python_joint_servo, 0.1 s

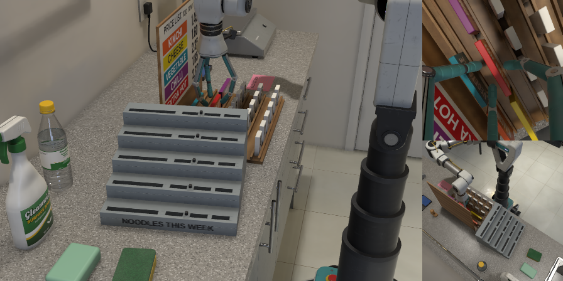R joints 90 28 -92 117 88 -94 -34, 488 -30 76, 1 -10 -99, -55 83 -9, 40, tips 0 -26 199, 23 13 200, -23 13 200. Torso joints 404. Base. Camera 55 1283 728, 28 -82 -49, -95 -32 0
arm.servo_j([1.577, 0.483, -1.609, 2.042, 1.533, -1.639, -0.598])
arm.gripper.move(0.040)
arm.move_thumb(0.000, -0.026, 0.199)
arm.move_index(0.023, 0.013, 0.200)
arm.move_middle(-0.023, 0.013, 0.200)
torso.move(0.404)
base.move(0.000, 0.000, 0.000)

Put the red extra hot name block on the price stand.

arm.servo_j([1.545, 0.484, -1.634, 2.037, 1.489, -1.615, -0.601])
arm.move_thumb(0.000, -0.027, 0.200)
arm.move_index(0.023, 0.014, 0.199)
arm.move_middle(-0.023, 0.014, 0.199)
